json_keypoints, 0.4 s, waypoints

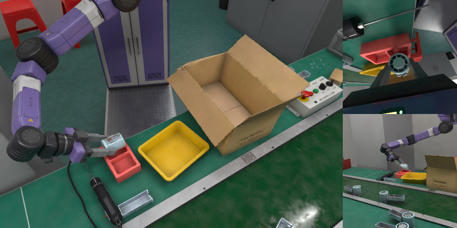R 776 -92 87, -34 69 -64, -89 -45 -1, 56. Camera 1284 59 802, -65 9 -75, 13 99 0
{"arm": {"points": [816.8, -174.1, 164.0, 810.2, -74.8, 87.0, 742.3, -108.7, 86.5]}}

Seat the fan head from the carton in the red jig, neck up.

{"arm": {"points": [816.3, -173.3, 162.3, 802.6, -77.4, 85.3, 749.0, -104.2, 84.9]}}
